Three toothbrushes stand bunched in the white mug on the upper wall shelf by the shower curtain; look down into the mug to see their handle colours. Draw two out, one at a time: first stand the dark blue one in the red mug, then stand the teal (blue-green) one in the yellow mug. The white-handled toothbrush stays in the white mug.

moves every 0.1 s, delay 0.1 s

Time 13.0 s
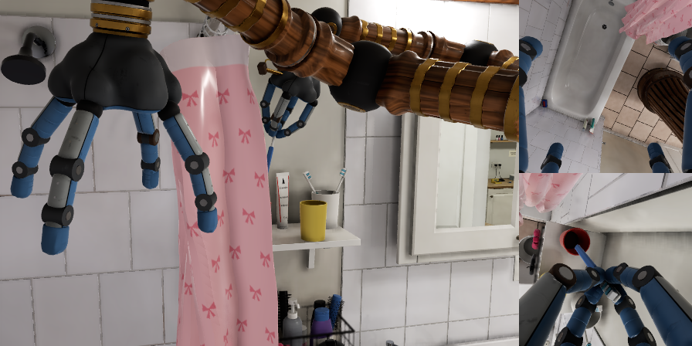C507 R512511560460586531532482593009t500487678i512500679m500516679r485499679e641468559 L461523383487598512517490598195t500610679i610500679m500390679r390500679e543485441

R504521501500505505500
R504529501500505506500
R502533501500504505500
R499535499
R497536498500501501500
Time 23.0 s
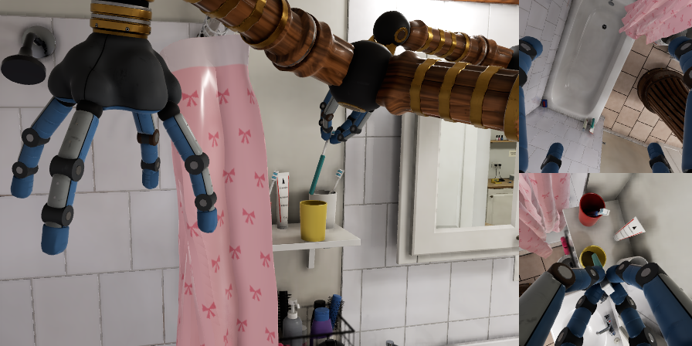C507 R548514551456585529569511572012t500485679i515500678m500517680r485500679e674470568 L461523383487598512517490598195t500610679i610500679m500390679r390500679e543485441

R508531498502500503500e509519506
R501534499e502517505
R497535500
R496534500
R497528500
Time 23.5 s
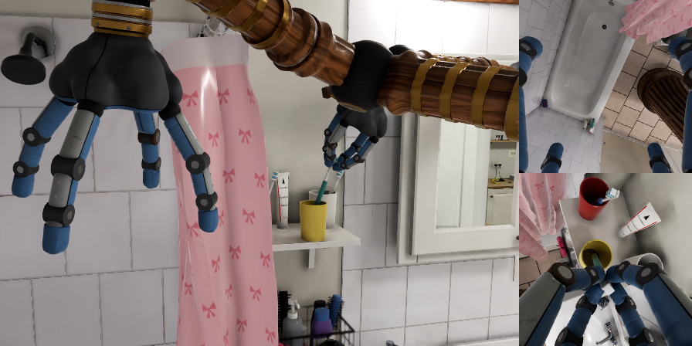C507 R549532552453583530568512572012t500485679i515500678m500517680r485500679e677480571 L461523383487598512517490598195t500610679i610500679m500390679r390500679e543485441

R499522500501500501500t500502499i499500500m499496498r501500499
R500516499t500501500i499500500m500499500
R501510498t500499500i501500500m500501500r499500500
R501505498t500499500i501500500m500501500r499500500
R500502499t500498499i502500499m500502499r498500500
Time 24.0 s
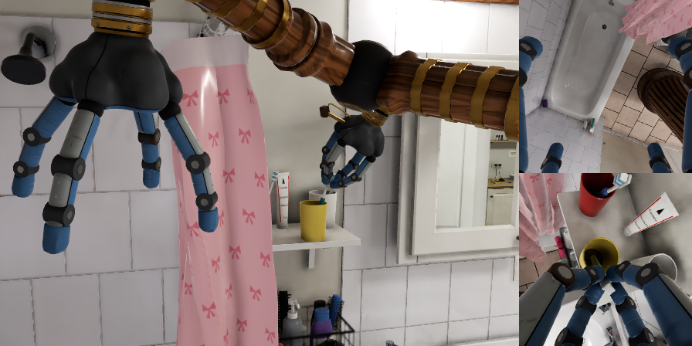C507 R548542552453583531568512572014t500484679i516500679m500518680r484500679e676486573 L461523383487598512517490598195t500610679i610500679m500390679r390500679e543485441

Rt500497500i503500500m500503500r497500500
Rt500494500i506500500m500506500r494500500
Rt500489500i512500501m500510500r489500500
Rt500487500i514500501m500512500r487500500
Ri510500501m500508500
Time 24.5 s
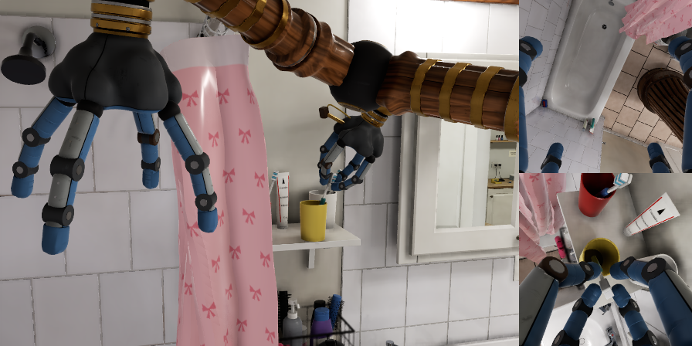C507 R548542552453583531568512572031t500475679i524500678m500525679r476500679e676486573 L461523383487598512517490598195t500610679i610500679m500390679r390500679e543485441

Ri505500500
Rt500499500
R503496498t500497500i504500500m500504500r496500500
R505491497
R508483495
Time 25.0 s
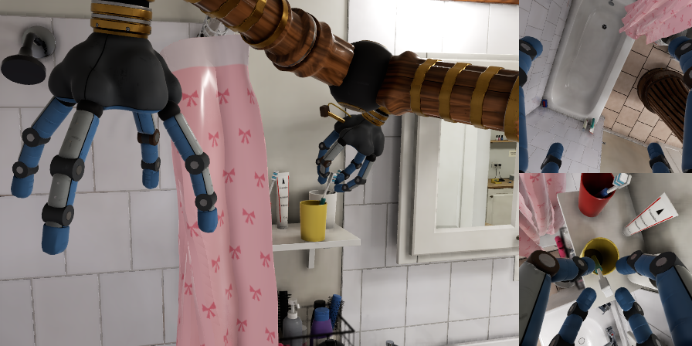C507 R548541552453583531568512572047t500467679i533500679m500533679r467500679e677486573 L461523384487598512517490598195t500610679i610500679m500390679r390500679e543485441

R511477493t500499500r498500500
R512474483t500494500i506500500m500506500r493500500
R512476472t500488500i512500500m500512500r488500500
R510479464t500484500i516500500m500516500r484500500
R509482461t500485500i515500500m500515500r485500500
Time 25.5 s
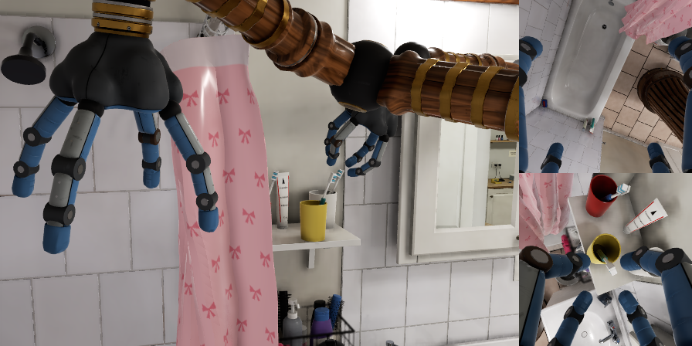C507 R554528543452582531568512572066t500457679i542500679m500542679r458500679e679478571 L461523384487598512517490598195t500610679i610500679m500390679r390500679e543485441

R508484464
R507488469
R505491478
R504495486
R502498492
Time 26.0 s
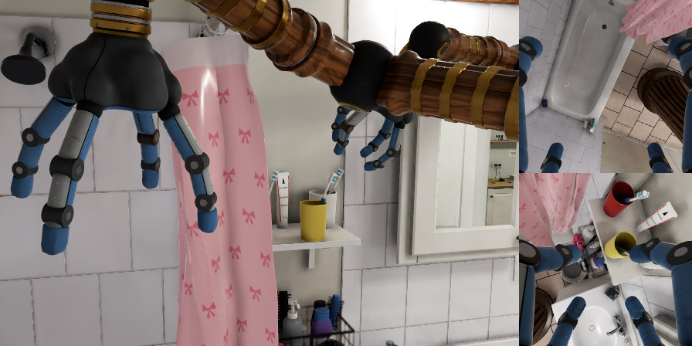C507 R557521527453582531568512572090t500445679i554500679m500554679r445500679e674469568 L461523383487598512517490598195t500610679i610500679m500390679r390500679e543485441

R501500497
R501500499
hold
hold
hold
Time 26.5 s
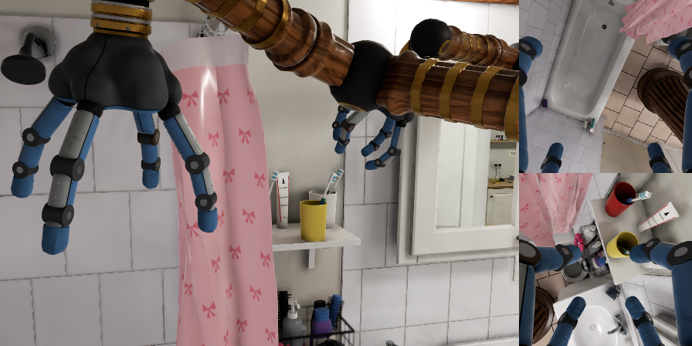C507 R557520526453583531568512572090t500445679i554500679m500555679r445500679e673468568 L461523383487598512517490598195t500610679i610500679m500390679r390500679e543485441

hold
R501501498
hold
hold
hold
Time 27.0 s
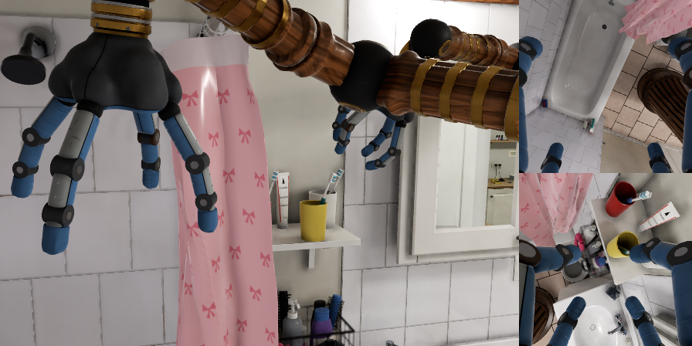C507 R557520526453583531568512572090t500445679i554500679m500555679r445500679e673468568 L461523383487598512517490598195t500610679i610500679m500390679r390500679e543485441

hold
hold
hold
hold
hold
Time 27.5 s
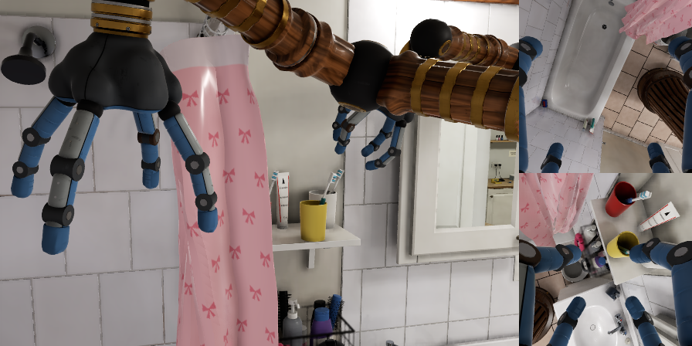C507 R557520526453583531568512572090t500445679i554500679m500555679r445500679e673468568 L461523383487598512517490598195t500610679i610500679m500390679r390500679e543485441

hold
hold
hold
hold
hold
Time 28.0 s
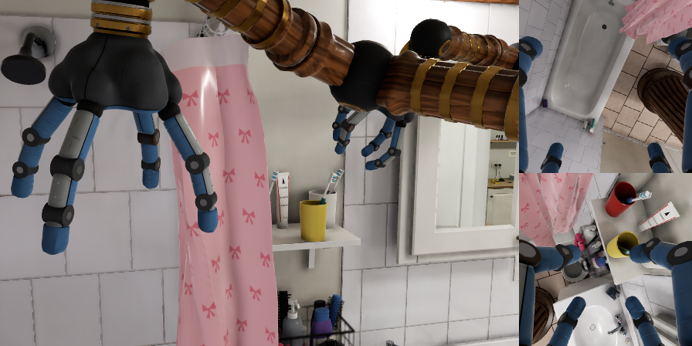C507 R557520526453583531568512572090t500445679i554500679m500555679r445500679e673468568 L461523383487598512517490598195t500610679i610500679m500390679r390500679e543485441

hold
hold
hold
hold
hold
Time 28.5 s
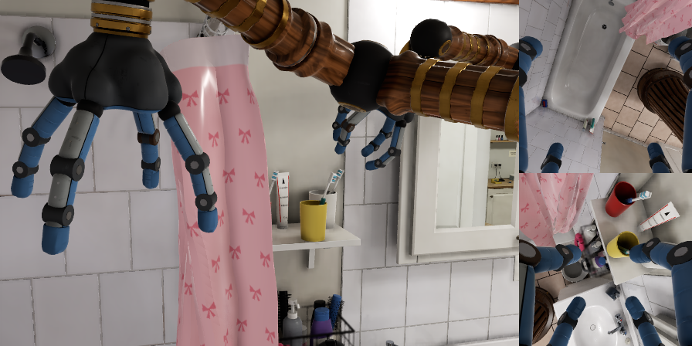C507 R557520526453583531568512572090t500445679i554500679m500555679r445500679e673468568 L461523383487598512517490598195t500610679i610500679m500390679r390500679e543485441

done
